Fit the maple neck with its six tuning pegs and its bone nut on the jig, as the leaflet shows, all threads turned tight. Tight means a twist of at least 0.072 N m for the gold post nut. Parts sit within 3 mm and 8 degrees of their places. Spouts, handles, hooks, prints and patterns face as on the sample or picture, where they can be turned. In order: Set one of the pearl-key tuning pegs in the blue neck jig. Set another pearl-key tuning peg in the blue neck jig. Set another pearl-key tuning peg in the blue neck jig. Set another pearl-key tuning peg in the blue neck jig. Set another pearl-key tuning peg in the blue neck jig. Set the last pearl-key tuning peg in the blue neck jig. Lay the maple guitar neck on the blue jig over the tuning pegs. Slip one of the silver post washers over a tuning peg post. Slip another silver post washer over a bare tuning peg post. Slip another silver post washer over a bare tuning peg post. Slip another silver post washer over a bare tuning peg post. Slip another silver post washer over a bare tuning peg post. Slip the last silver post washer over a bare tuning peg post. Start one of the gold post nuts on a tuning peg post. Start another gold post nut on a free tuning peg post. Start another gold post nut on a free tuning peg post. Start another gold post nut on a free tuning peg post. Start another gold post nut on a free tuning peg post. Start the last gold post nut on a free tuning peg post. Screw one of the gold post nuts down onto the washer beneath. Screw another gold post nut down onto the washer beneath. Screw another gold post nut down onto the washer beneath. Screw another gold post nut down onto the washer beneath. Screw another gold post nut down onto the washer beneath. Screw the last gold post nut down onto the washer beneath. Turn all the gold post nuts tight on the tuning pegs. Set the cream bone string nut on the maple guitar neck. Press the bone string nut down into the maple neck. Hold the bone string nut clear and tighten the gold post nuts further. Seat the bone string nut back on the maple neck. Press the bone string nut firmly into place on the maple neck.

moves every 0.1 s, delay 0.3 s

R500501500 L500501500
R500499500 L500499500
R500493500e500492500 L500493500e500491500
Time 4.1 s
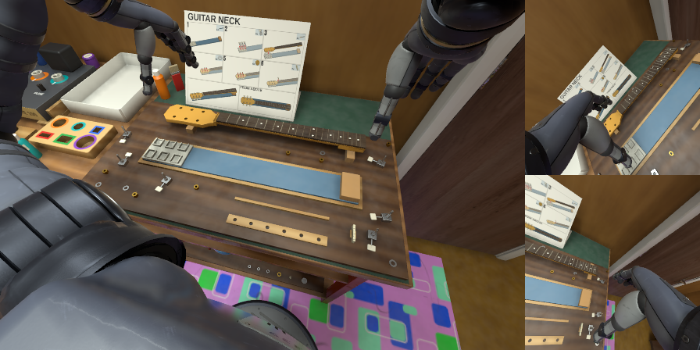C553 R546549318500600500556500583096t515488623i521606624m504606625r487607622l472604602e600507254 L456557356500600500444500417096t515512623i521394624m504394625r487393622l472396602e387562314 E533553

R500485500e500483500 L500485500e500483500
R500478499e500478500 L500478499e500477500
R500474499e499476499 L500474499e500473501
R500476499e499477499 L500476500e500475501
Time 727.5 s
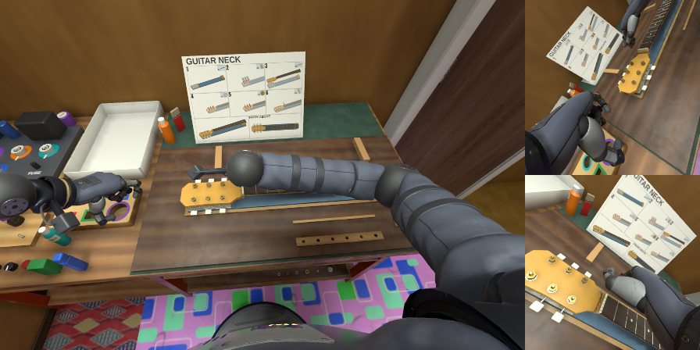C553 R486632342499600500494500600000t542569588i516562628m505552600r488552601l468557597e569594312 L415622318499600500448500415037t515489613i515418613m507456574r490460566l478461560e360554233 E491554

Rt496495498r500500497l501500494
R500501499502500501500i500496499l500500496
R501502499505500502500t499499499
R502503498508500503500
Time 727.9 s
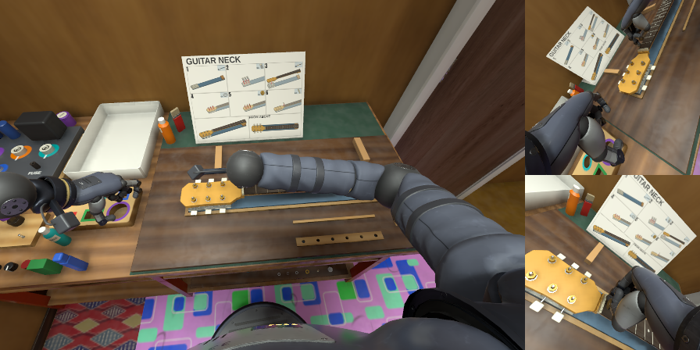C553 R486632342499600500494500600000t522545581i517551625m506544575r490540567l478539562e569594312 L415622318499600500448500415037t515489613i515418613m507456574r490460566l478461560e360554233 E491554

R502504497512500504500
R502506496514500505500
R502506497515500506500e510506492
R503505497513500505500
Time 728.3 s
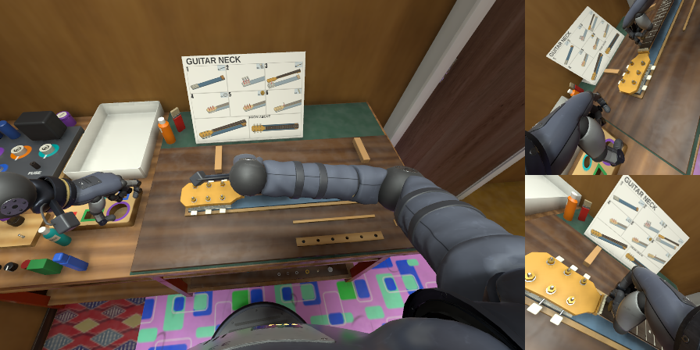C553 R486633342495599514494485599000t521544581i517548625m506544575r490540566l478538560e571596310 L415622318499600500448500415037t515489613i515418613m507456574r490460566l478461560e360554233 E491554

R502504498510500504500
R501503499506500502500
R500503499
R500503500
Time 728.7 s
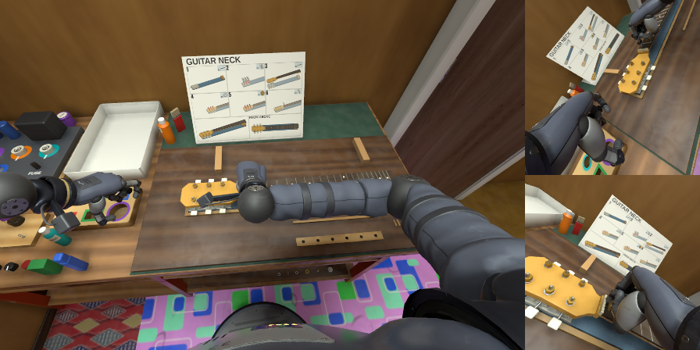C553 R487634342489595530495469595000t521544581i517548625m506544575r490540566l478538560e575599307 L415622318499600500448500415037t515489613i515418613m507456574r490460566l478461560e360554233 E491554

R500504500
R500504500
R500504500
R500504500
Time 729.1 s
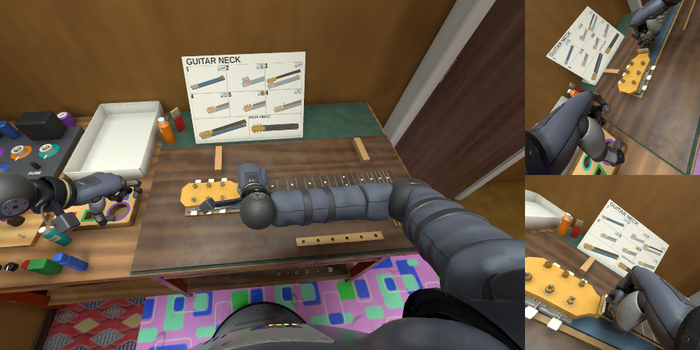C553 R487635342488594532495467594000t521544581i517548625m506544575r490540566l478538560e575600306 L415622318499600500448500415037t515489613i515418613m507456574r490460566l478461560e360554233 E491554

R500504500
hold
R501504500
hold
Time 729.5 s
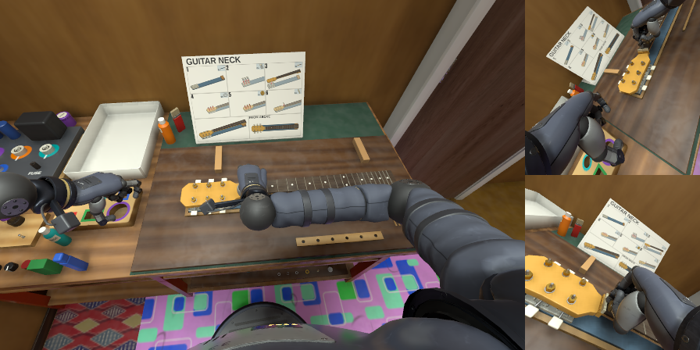C553 R487637342488594532495467594000t521544581i517548625m506544575r490540566l478538560e575600306 L415622318499600500448500415037t515489613i515418613m507456574r490460566l478461560e360554233 E491554

R501504500500500500500
hold
hold
R500506500
R500507500
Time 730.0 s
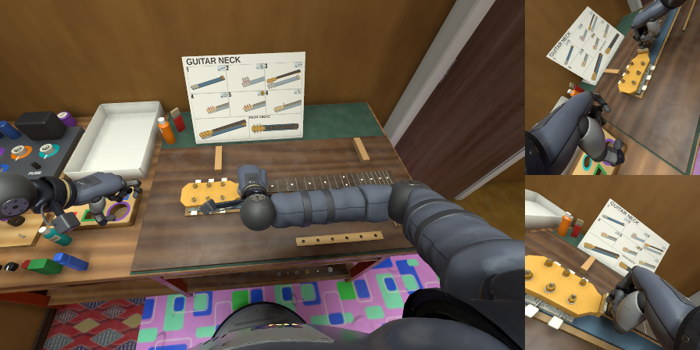C553 R487637342488594533495467594000t521544581i517548625m506544575r490540566l478538560e575600306 L415622318499600500448500415037t515489613i515418613m507456574r490460566l478461560e360554234 E491554

R500508500
R500510500i500499500
hold
hold
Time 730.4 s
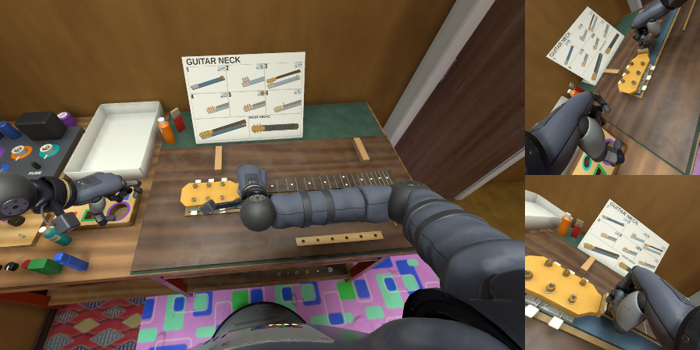C553 R487637342488594533496466594000t521544581i517548625m506544575r490540566l478538560e575601306 L415622318499600500448500415037t515489613i515418613m507456574r490460566l478461560e360554234 E491554

hold
R501511500
R501513500
R501514500i500498499
R501516500
R500517501
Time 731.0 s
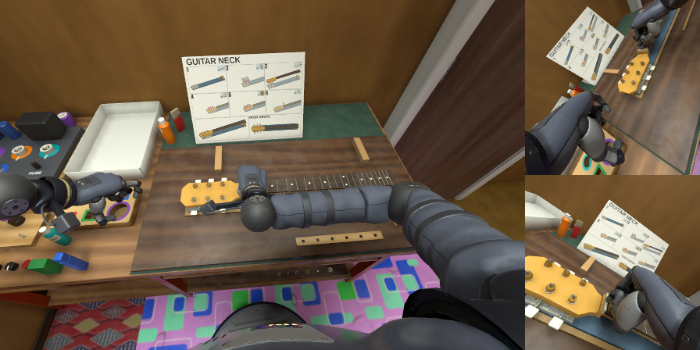C553 R487637342487593534496465594000t521544581i517549625m506544575r490540566l478538560e575601306 L415622318499600500448500415037t515489613i515418613m507456574r490460566l478461560e360554234 E491554

R500518500i500499500
Ri500500501
Ri500499500
Ri501497499
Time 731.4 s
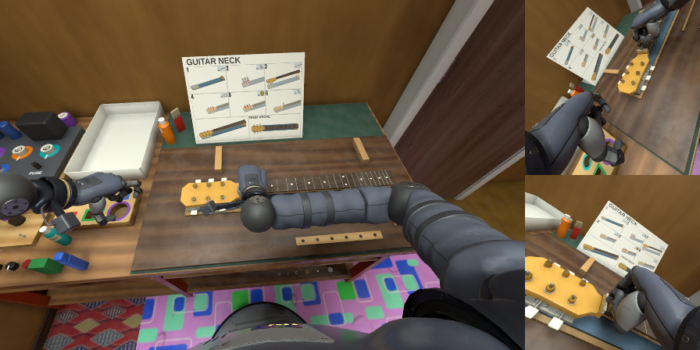C553 R486637343487593535496465593000t521544581i517549625m506544575r490540566l478538560e575601306 L415622318499600500448500415037t515489613i515418613m507456574r490460566l478461560e360554234 E491554

hold
Ri501496499
hold
R500517501
R500513501i500497499
R500509500e499498502
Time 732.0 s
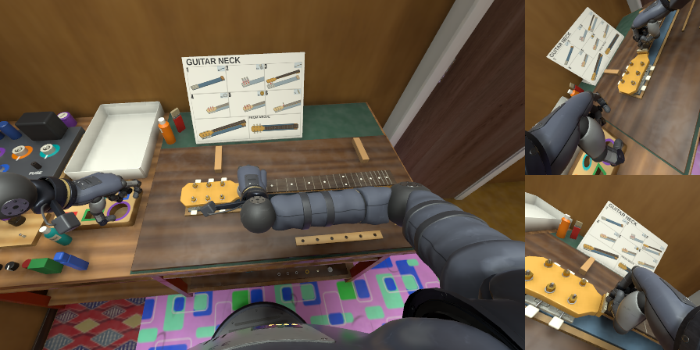C553 R486637343487593535496465593000t521544581i517548625m506544575r490540566l478538560e575601306 L415622318499600500448500415037t515489613i515418613m507456574r490460566l478461560e360554234 E491554

R500504500
R501499500
R500495501497500498500
R500493502495500498500
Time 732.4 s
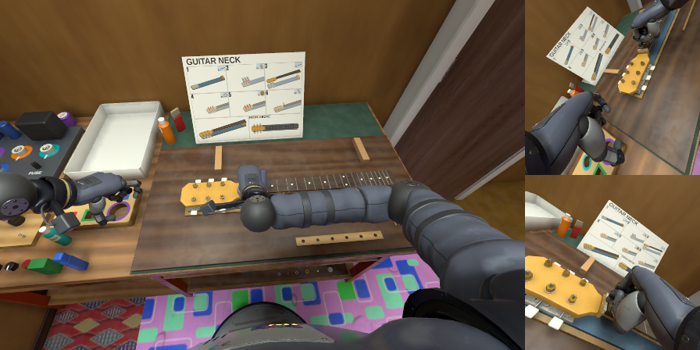C553 R487637342488594533496466594000t521544581i517548625m506544575r490540566l478538560e575600306 L415622318499600500448500415037t515489613i515418613m507456574r490460566l478461560e360554233 E491554

R498494502490500497500i500501500
R498495503486500495500i500502501
R498495504485500494500i500502501
R498496504485500494500e489489511
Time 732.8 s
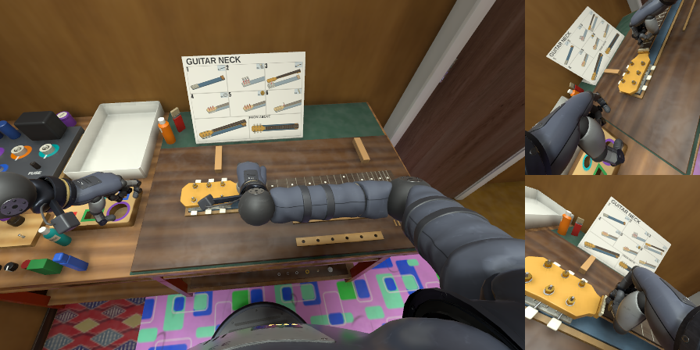C553 R487634342491596525495474597000t521544580i518546624m506544575r490540566l478538560e574598308 L415622318499600500448500415037t515489613i515418613m507456574r490460566l478461560e360554233 E491554

R498497502488500496500
R498498501491500497500
hold
hold
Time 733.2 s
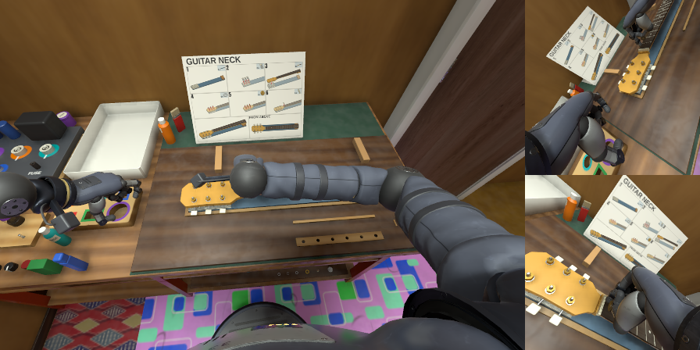C553 R486632342498600504494496600000t521544581i518548625m506544575r490540566l478538560e570595312 L415622318499600500448500415037t515489613i515418613m507456574r490460566l478461560e360554233 E491554

R501501500
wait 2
R500501500t500500507i499509502
Rt498491529i497527504
Rt495467542i497545502l501501500
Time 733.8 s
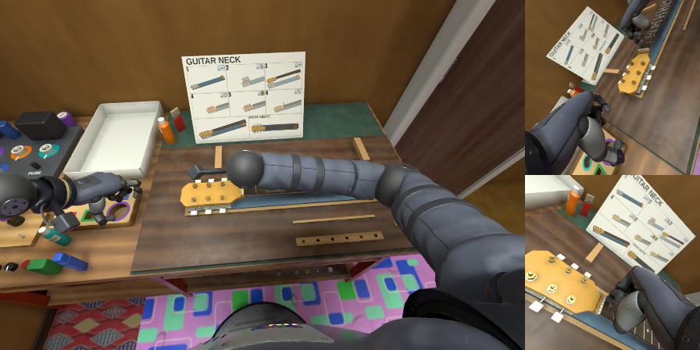C553 R486632342499600500494500600000t521544581i518548625m506544575r490540566l478538560e569594312 L415622318499600500448500415037t515489613i515418613m507456574r490460566l478461560e360554233 E491554

Rt495449533i499546497
Rt497455514i501531495
Rt499473499i501514496
hold
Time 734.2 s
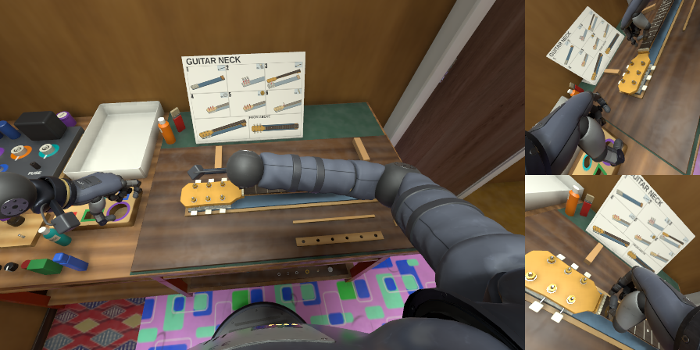C553 R486632342499600500494500600038t516515623i515591627m507544575r490540566l478539560e569594312 L415622318499600500448500415037t515489613i515418613m507456574r490460566l478461560e360554233 E491554

hold
Rt500498500
Rt500499500
R500501500500499500500t499511502i499488502
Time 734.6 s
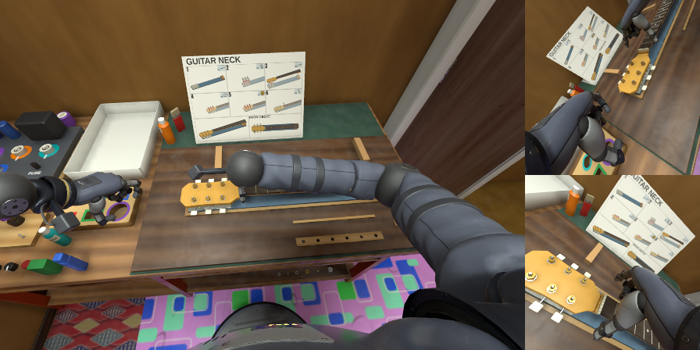C553 R486632342499600500494500600070t516489623i516605624m507544575r490540566l478539560e569594312 L415622318499600500448500415037t515489613i515418613m507456574r490460566l478461560e360554233 E491554

R500501500500494500500t499517502i499481502
R500500500500488500500t500515501i500484501
R501500500500479500500t500511500i500488500
R500500499500470500500t500509500i500495500
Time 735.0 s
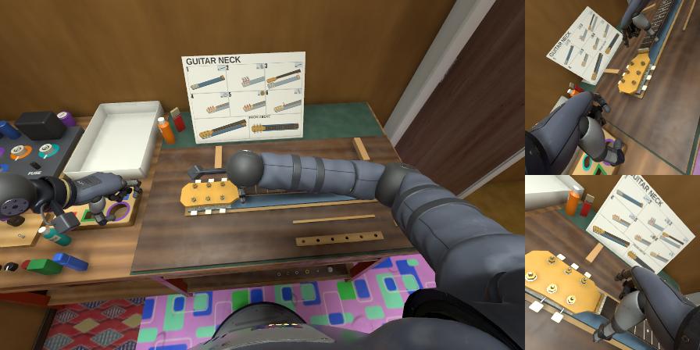C553 R486632342499600500492500600062t515494624i515598625m507544575r490540566l478539560e570594312 L415622318499600500448500415037t515489613i515418613m507456574r490460566l478461560e360554233 E491554

R501499500500465500500t500506500i500496500e528482502
R500499500500464501500i500496500m500500499l501500499
R500499500499464501500t500512499i501486499m500500497r500501498l501500498
R500500499499463500500t500503500i500495500m500499499r500500499l500500499
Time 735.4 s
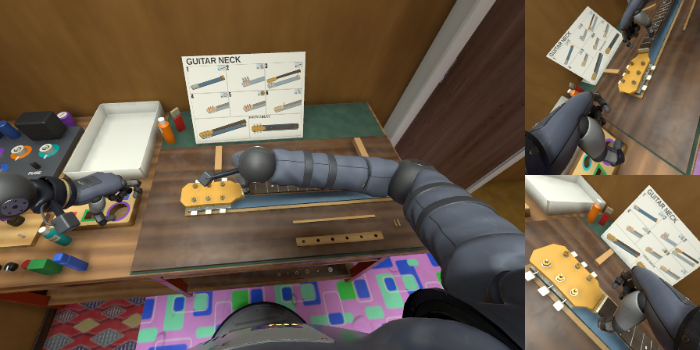C553 R486631342500600500458500591039t515509625i515583625m507544575r490540566l478539560e579589313 L415622318499600500448500415037t515489613i515418613m507456574r490460566l478461560e360554233 E491554

R500499500500463500500t500498500i500504500m500499501r500500501
R500499500500463500500r500500501l500500501
R501499500500463500500
R500500500499463501500i500502500
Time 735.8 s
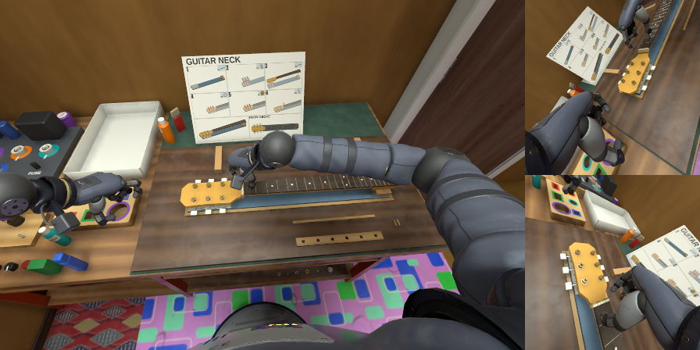C553 R486631342500600500417501556028t515516624i515575625m507543573r490540565l479539559e586581314 L415622318499600500448500415037t515489613i515418613m507456574r490460566l478461560e360554233 E491554

R499500500499463501500
R500501500500463501500
R500502499500463500500
R500503499500463500500
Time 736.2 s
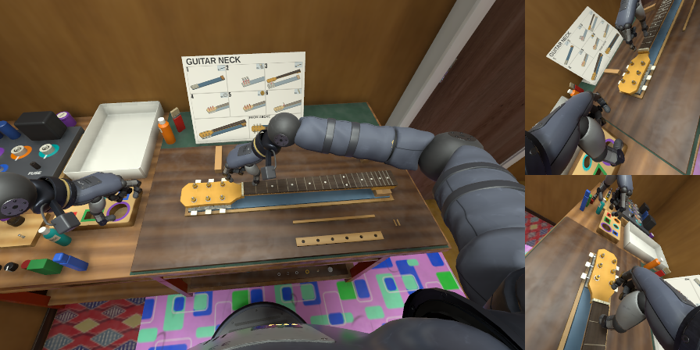C553 R486630342500600499400500505036t515512625i515581625m507543575r490540566l478539560e583576317 L415622318499600500448500415037t515489613i515418613m507456574r490460566l478461560e360554233 E491554

R499503499500462500500
R500504499500462500500e467496509
R500504499500463500500e465495508
R500503500501463500500e463494507
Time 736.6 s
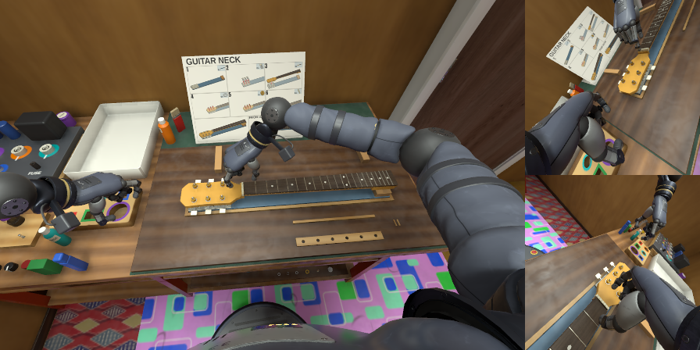C553 R486631342500600499416500446036t515512625i515582625m507543575r490540566l478539560e573578320 L415622318499600500448499415037t515489613i515418613m507456574r490460566l478461560e360554233 E491554

R499503500500463500500
R500503500500464500500
R500504499500465500500
R500503500501468500500
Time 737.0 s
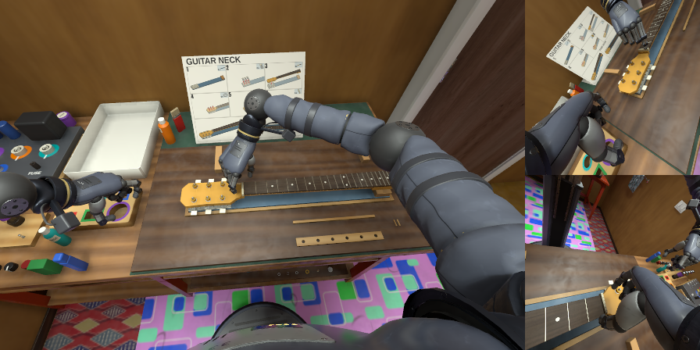C553 R486632342500600500451500413036t515512625i515582625m507543575r490540566l478539560e557575323 L415622318499600500448500415037t515489613i515418613m507456574r490460566l478461560e360554233 E491554

R500502500501476499500
R500502500500485499500
R500502500500493500500
hold
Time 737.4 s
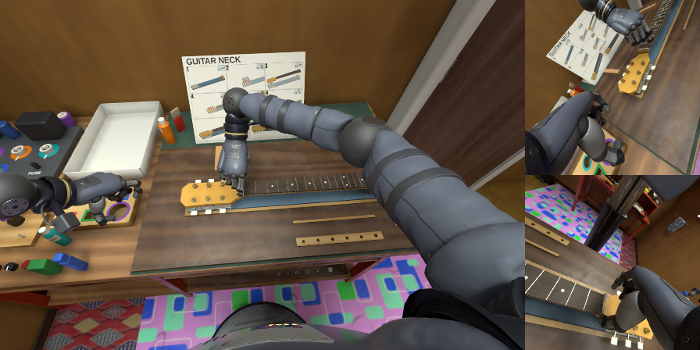C553 R486633342500600500500500400036t515512625i515582625m507543575r490540566l478539560e545573323 L415622318499600500448500415037t515489613i515418613m507456574r490460566l478461560e360554233 E491554

hold
R500504499e500498501
R500508499
R500510499
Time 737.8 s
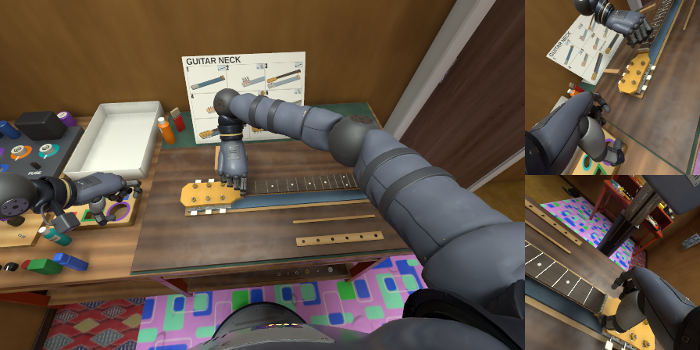C553 R486633342500600500507500400036t515512625i515582625m507543575r490540566l478539560e543573323 L415622318499600500448500415037t515489613i515418613m507456574r490460566l478461560e360554233 E491554

R500511499
R500511499
R499509500
R499505500
